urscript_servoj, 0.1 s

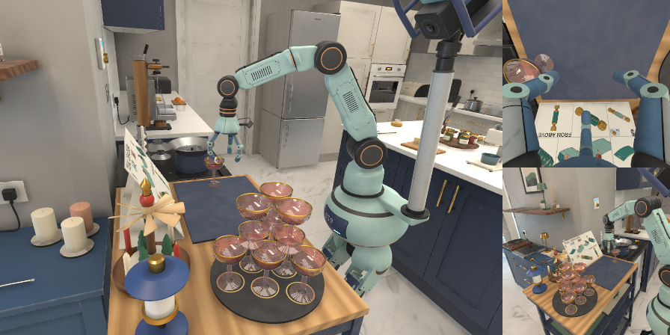R joints 22 19 89 4 65 -83, 472 -183 200, 1 1 -100, 51 86 1, 90, tips 0 -53 146, 46 26 146, -46 26 147. Torso joints 280. Base. Camera 792 816 585, -36 -85 -38, -93 37 6
servoj([0.3807, 0.3355, 1.5551, 0.0674, 1.1266, -1.4464])
rq_move(94)
set_thumb([0.000, -0.053, 0.146])
set_index([0.046, 0.026, 0.146])
set_middle([-0.046, 0.026, 0.147])
set_torso([0.280])
set_base([0.000, 0.000, 0.0000])

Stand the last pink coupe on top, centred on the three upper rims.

servoj([0.4618, 0.4080, 1.4949, 0.0728, 1.1150, -1.5293])
